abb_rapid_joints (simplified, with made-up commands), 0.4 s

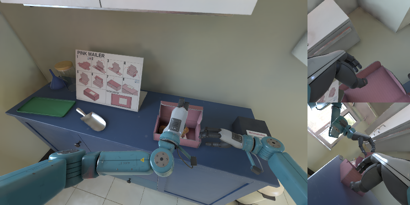R joints 27 34 -24 73 125 -67 -97, 479 -157 851, 16 72 -68, 14 66 73, 40, tips 15 19 124, 21 74 126, 4 75 125. L joints 43 14 -79 106 -59 -70 91, 514 -45 981, 86 -23 -46, -47 1 -88, 34, tips 15 -22 125, 21 -72 126, 3 -70 123. Torso joints 303. Base. Head 10 44. Camera 150 15 1362, 71 13 -69, 18 -98 0
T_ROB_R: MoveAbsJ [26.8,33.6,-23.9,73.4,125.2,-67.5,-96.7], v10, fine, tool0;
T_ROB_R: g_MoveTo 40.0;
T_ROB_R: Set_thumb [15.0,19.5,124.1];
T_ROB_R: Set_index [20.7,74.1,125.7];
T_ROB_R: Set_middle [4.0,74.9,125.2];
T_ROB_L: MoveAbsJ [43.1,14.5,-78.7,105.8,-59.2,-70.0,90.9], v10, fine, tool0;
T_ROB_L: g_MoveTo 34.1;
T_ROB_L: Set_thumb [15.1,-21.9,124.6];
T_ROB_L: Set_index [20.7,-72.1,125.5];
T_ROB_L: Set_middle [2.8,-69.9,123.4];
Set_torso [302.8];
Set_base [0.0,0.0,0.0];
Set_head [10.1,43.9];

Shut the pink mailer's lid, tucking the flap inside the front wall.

T_ROB_R: MoveAbsJ [26.9,33.6,-24.6,72.8,124.3,-67.2,-96.4], v20, fine, tool0;
T_ROB_R: g_MoveTo 25.0;
T_ROB_R: Set_thumb [14.8,18.7,124.0];
T_ROB_R: Set_index [20.4,73.1,126.0];
T_ROB_R: Set_middle [4.3,61.3,122.1];
T_ROB_L: MoveAbsJ [50.5,2.4,-61.1,109.3,-23.6,-90.7,56.5], v200, fine, tool0;
T_ROB_L: g_MoveTo 33.8;
T_ROB_L: Set_thumb [15.3,-22.1,123.8];
T_ROB_L: Set_index [20.7,-72.2,125.1];
T_ROB_L: Set_middle [3.7,-70.4,124.6];
Set_torso [301.8];
Set_base [0.0,-0.1,0.0];
